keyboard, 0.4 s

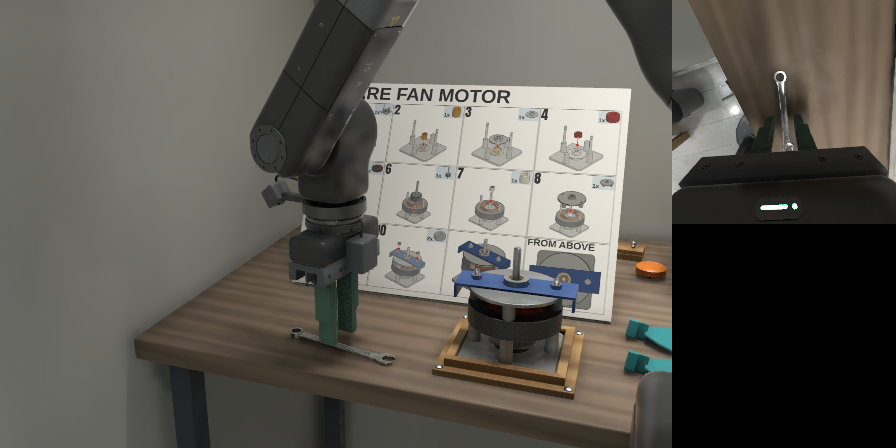R -5 355 734, 1 100 0, 56 -1 83, 28. Base. Camera 383, -1 30 95, 100 2 0

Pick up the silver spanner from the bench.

> d2 f15 w1
